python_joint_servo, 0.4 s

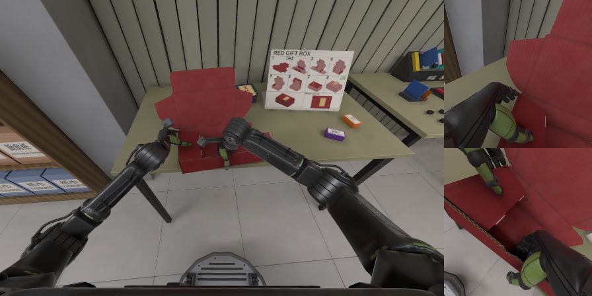R joints 53 15 -61 92 38 -89 45, 489 -8 800, -24 -5 -97, 93 27 -24, 38, tips 15 15 124, 21 66 124, 4 70 124, -12 68 121, -27 71 109. L joints 26 35 -36 115 4 -70 110, 556 166 866, 55 -52 -66, -69 -72 0, 82, tips 17 -1 125, 20 -100 126, 4 -95 125, -13 -95 121, -28 -96 106. Torso joints 366. Base. Head 0 49. Camera 98 1 1332, 66 0 -75, 0 -100 0
right.servo_j([0.933, 0.268, -1.067, 1.606, 0.666, -1.548, 0.783])
right.gripper.move(0.038)
right.move_thumb(0.015, 0.015, 0.124)
right.move_index(0.021, 0.066, 0.124)
right.move_middle(0.004, 0.070, 0.124)
right.move_ring(-0.012, 0.068, 0.121)
right.move_little(-0.027, 0.071, 0.109)
left.servo_j([0.450, 0.610, -0.631, 2.013, 0.066, -1.224, 1.926])
left.gripper.move(0.082)
left.move_thumb(0.017, -0.001, 0.125)
left.move_index(0.020, -0.100, 0.126)
left.move_middle(0.004, -0.095, 0.125)
left.move_ring(-0.013, -0.095, 0.121)
left.move_little(-0.028, -0.096, 0.106)
torso.move(0.366)
base.move(0.000, 0.000, 0.000)
head.move(0.001, 0.851)

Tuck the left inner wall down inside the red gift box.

right.servo_j([0.921, 0.266, -1.078, 1.585, 0.658, -1.539, 0.782])
right.gripper.move(0.042)
right.move_thumb(0.016, 0.017, 0.125)
right.move_index(0.021, 0.072, 0.126)
right.move_middle(0.004, 0.074, 0.125)
right.move_ring(-0.012, 0.069, 0.121)
left.servo_j([0.550, 0.586, -0.789, 2.096, -0.104, -1.474, 1.746])
left.gripper.move(0.066)
left.move_thumb(0.015, -0.012, 0.125)
left.move_index(0.021, -0.091, 0.126)
left.move_middle(0.004, -0.090, 0.125)
left.move_ring(-0.013, -0.090, 0.122)
left.move_little(-0.028, -0.091, 0.108)
head.move(0.003, 0.851)
